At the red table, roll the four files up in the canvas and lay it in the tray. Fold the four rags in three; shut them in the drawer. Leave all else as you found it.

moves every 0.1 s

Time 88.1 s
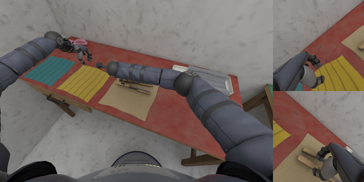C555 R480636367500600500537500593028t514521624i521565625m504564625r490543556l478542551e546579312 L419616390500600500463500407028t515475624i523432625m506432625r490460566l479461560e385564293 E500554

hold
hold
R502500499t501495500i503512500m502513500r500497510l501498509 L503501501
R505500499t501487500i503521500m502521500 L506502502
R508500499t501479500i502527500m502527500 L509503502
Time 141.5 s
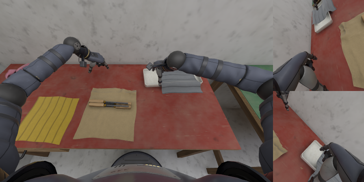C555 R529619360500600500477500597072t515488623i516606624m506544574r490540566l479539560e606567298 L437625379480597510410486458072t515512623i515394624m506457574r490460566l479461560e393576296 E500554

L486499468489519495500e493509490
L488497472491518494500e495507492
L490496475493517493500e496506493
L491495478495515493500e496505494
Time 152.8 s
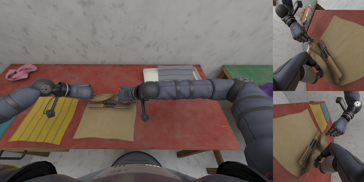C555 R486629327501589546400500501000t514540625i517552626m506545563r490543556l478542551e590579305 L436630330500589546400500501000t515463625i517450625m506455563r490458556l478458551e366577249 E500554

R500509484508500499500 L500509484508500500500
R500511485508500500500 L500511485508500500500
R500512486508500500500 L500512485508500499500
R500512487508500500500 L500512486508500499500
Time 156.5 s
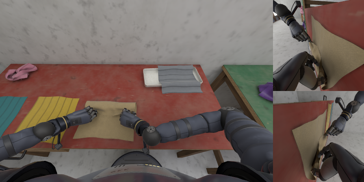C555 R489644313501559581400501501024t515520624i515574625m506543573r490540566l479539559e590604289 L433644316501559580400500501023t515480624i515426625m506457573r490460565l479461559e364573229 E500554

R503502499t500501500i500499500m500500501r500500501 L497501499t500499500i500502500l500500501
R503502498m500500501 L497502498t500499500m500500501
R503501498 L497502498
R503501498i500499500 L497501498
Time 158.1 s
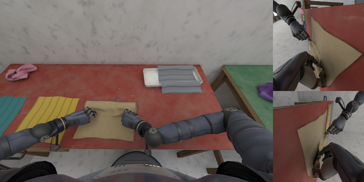C555 R491644312502559581400501501022t515521624i515572625m506543574r490540566l479539560e592603287 L432645315501559580400500501022t515479624i515428625m506457574r490460566l479461559e363570230 E500554

Le498494506
R500501498499500500500 L500500498499500500500
R500499497497500500500 L499499496497500500500
R500497495494500500500 L498498493495500500500
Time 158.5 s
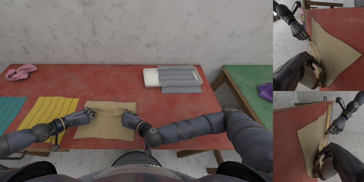C555 R491644311501561580400501501022t515521624i515572625m506543574r490540566l479539560e592603287 L431644314501561579400500501022t515479624i515428625m506457574r490460566l479461559e362567231 E500554

R501495493492500500500 L498495492493500500500
R500493492491500500500e501490509 L498493492490500500500e497484502
R500492492489500500500e500493507 L498492492488500500500e498485500
R499491494488500501500e500488510 L499491492488500500500
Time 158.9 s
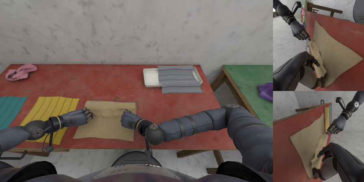C555 R490641307501571570400501501022t515521624i515572625m506543574r490540566l479539560e592600290 L430642310501572570400500501022t515479624i515428625m506457574r490460566l479461559e361561232 E500554

R500491495487500500500e500485513 L499490493488500500500
R499490496487500500500 L498489495488500500500
R499490497487500500500 L498490496488500500500e502507492
R499489498488500500500 L499490497488500500500e502508496
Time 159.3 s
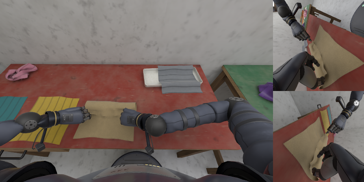C555 R490637305501583555400501501022t515521624i515572625m506543574r490540566l479539560e592594295 L430638307501583555400500501022t515479624i515428625m506457574r490460566l479461559e362563227 E500554

R499490498488500500500 L499490497488500500500e501505501
R499492498489500500500 L499491498489500500500e500503504
R499493499491500500500 L499493498491500500500e499499505
R500495499493500500500 L499495498493500500500e499497506
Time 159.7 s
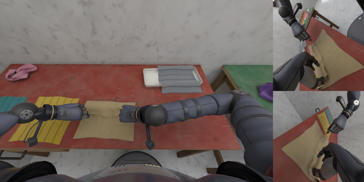C555 R490633304501591541400501501022t515521624i515572625m506543574r490540566l479539560e592589299 L429633306501591541400501501022t515479624i515428625m506457574r490460566l479461559e362564228 E500554

R500497500496500501500 L499497499495500500500
R500499500498500501500
L500500500
hold
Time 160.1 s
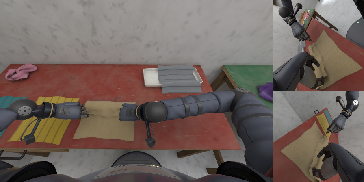C555 R490632303500593537400500501022t515521624i515572625m506543574r490540566l479539560e593587299 L429632305501593537400501501022t515479624i515428625m506457574r490460566l479461559e361563229 E500554

hold
R500501497499501500500 L500502497498500500500
R500502493497501500500 L499502494496499500500
R499503489494501500500 L498503489494499500500
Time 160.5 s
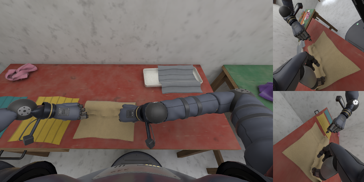C555 R490633301501594534400500502022t515521624i515572625m506543574r490540566l479539560e592588299 L429633303500594533400501500022t515479624i515428625m506457574r490460566l479461559e361563229 E500554

R498504485492502501500 L497504485493499499500e503511486
R498505480490502501500 L496505481490498499500e505516484
R498506475488502502500 L495506478488497499500e505513485
R498507475487503502500 L495507476487497499500e505512485
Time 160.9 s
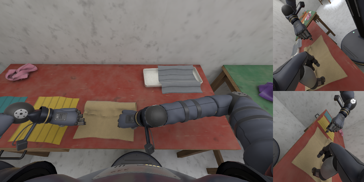C555 R489635291499598519400498505022t515521624i515572625m506543574r490540566l479539560e592591298 L427635294501598518400502496022t515479624i515428625m506457574r490460566l479461559e363569222 E500554

R498508476487503501500 L496507476487497499500e506513485
R498508479489502501500 L496508479488498499500e505510490
R498509482491502501500 L496510484491498499500e502502495
R499513488493502501500 L497512489493499499500e500500499
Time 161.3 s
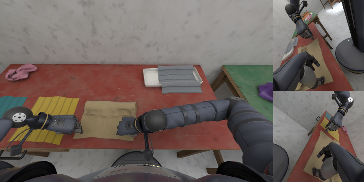C555 R488638282498600503400498509022t515521624i515572625m506543574r490540566l479539560e591595295 L425639285503600503400503493022t515479624i515428625m506457574r490460566l479461559e365573217 E500554

R499515492495501501500 L499514493496499500500e499498502
R500517496 L500516496498500500500e499499505
R501517499 L500517498499500500500e499500506
R500514500 L500514500
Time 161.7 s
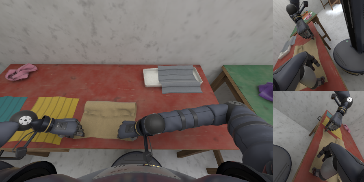C555 R488645281498600500401498510022t515521624i515572625m506543574r490540566l479539560e592598292 L425645283503600499400503492022t515479624i515428625m506457574r490460566l479461559e365573219 E500554

R500511500 L500511500
R500507500 L500507500
hold
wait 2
L500501501
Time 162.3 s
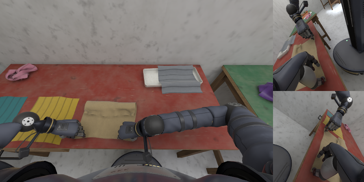C555 R488648280498600500401498510022t515521624i515572625m506543574r490540566l479539560e592599291 L425648283503600500400503492022t515479624i515428625m506457574r490460566l479461559e365573220 E500554

R500501500 L500501502
L500501502
hold
hold
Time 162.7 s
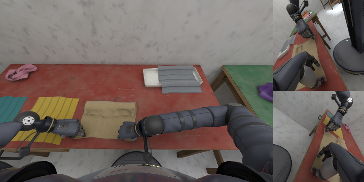C555 R488648280498600500401498510022t515521624i515572625m506543574r490540566l479539560e592599291 L425648284503600500400503492022t515479624i515428625m506457574r490460566l479461559e365573220 E500554

hold
R500502500 L500503500
L500504500
R500502500 L500504500
R500502500 L500505500
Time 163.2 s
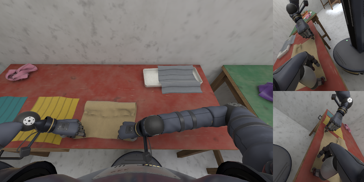C555 R487648281498600500401498510022t515521624i515572625m506543574r490540566l479539560e592600291 L425648284503600500400503492022t515479624i515428625m506457574r490460566l479461559e365573221 E500554

R500502500 L500504500
R500502500 Lt500495499i500505499m500500499r500500499l500500499
Lt501490499i501509499m500500497r500500497l501500497
hold
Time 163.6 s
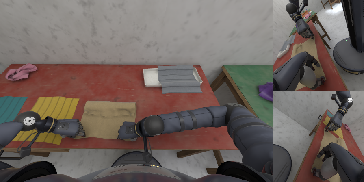C555 R487648281498600500401498510022t515521624i515572625m506543574r490540566l479539560e592600291 L425648284502600500400502492017t515476624i516432624m506457573r490460565l479461558e365573221 E500554

Lm500500497r500500497
Lm500500497r500500497l500500498
Lt500499500i499500500m500500497l500500498
Rt500504500i500495500 L501503500t500492499i500507499r500499498l500499498
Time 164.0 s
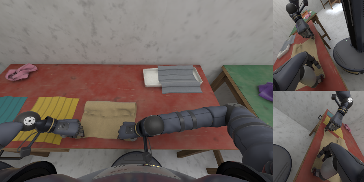C555 R488648281498600500401498510022t515521624i515572625m506543574r490540566l479539560e592600291 L425648284502600500400502492009t515471623i516436624m506457569r491460561l479461555e365573221 E500554

R498502500 L502503500t502480494i503518494m500499498
R497502501t500504500i500495500 L503503500t503468486i505529486m500499498r499499499l500499498
R497502501t500504500i500495500 L503503500t504472486i505526486m500500497r499499498
R497502501t500504500i500495500 L503502500t503478489i503521489m500500497r500499498l500499498
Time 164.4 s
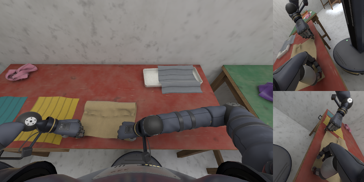C555 R487648281498600500400498510015t515525624i515567626m506543574r490540566l479539560e591600291 L426649284503600500400503492000t515457620i518448621m507456566r490459559l479459553e365574221 E500554

R497502500t500504500i500495500 L503502500r500499498l500499498
R497502500t500504500i500494500 L503503501t504477489i504522489m500499498r500499498
R497502500t500504500i500494500 L503504501t504476488i504523488
R496502501t501505500i501494500 L502504500t504475488i504523487r500499499
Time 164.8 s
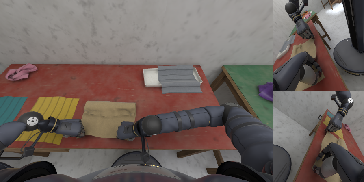C555 R486648281498600500400498510008t515529624i516560626m506543574r490540566l479539560e590600292 L427649284503600500400503492000t514457620i518449622m507455563r490458557l478458551e364574223 E500554

R496502501i501494500 L502504500t505474487i505524486
R497502501t501505500i501494500 L503504500i505524486r500499499
R497502501t500505500i500494500 L503504500t506473486
R497503501t500505500i501494499 L503504499
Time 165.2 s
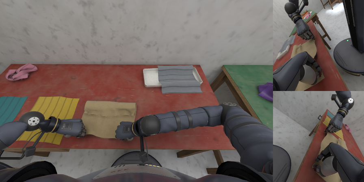C555 R484648281498600500400498510001t515533625i516554626m506543574r490540566l479539560e589601292 L428649284503600500400503492000t514457621i517450622m507455563r490457556l478458551e364574223 E500554

R496503501t500506500i501494498 L503504499i506525485
Rt500507500 L502504500i505525485
Rt500503499i500499500 L501504500
R499502501t501516495i502487495m500500498r500500499l500500499
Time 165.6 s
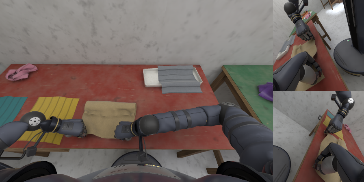C555 R483648281498600500400498510000t515535625i517551625m506543574r490540566l479539560e588601293 L429649284503600500400503492000t513457621i518450622m507455563r490457556l478458551e364575224 E500554

Rt503529487i505473486m500500497r500500497l501500497 Li505525485
Rt505539479i508464477m500500497
R500503500m500500497r500500497
Rm500500497r500500497l501500497 Lt506472485
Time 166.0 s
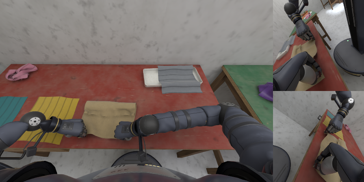C555 R483648281498600500401498510000t515537624i517549625m506544571r490540563l479539557e588601292 L429649284503600500400503492000t513457621i518450622m507455563r490457556l478458551e364574224 E500554

Rm500500497
Rt505537480m500500497r500500497
Rm500500497r500500497l500500498
Rm500500497l500500498
R500501500m500500497r500501497l500501498 L500503500
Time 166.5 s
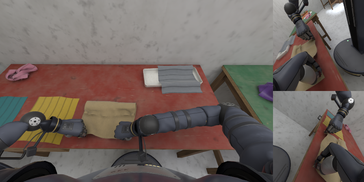C555 R483648281498600500401498510000t515537624i517549625m507544566r490540559l479539553e588601292 L429649284503600500400503492000t513457621i518450622m507455563r490457556l478458551e365575224 E500554

R500497501500499499500m500500497 L500499500500501501500
R500493502m500501498l500501499 L500494501
R500490502500499500500r499501499l500501499 L501490501500501501500i506526484
R501489502500499499500m500501499 L501488501500502501500
